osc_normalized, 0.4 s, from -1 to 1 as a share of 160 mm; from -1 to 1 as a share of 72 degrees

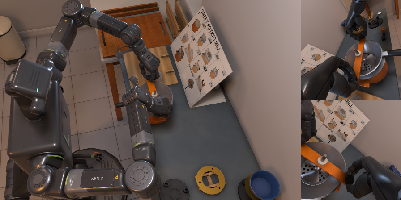R 469 28 150, 3 0 -100, 100 8 3, 19, tips 9 29 124, 25 61 125, 7 63 125, -10 42 56, -22 41 51. L 458 221 150, 2 -3 -100, -64 77 -4, 18, tips 22 -29 124, 24 -62 125, 6 -62 125, -10 -42 56, -22 -41 51. Base. Camera 306 -509 1182, 11 50 -86, 98 -20 1

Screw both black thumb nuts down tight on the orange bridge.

[-0.001, 0.002, -0.002, -0.001, 0.002, 0.228, 0.55, -0.092, -0.202, 0.074, 0.022, 0.094, 0.033, 0.013, 0.114, 0.048, 0.000, 0.000, 0.000, -0.002, -0.006, 0.007, 0.001, -0.001, 0.000, 0.005, 0.001, 0.227, 0.56, 0.043, 0.171, 0.066, 0.016, -0.111, 0.040, 0.002, -0.102, 0.043, 0.000, 0.008, 0.008, 0.000, 0.000, 0.000, 0.000, 0.000, 0.000]
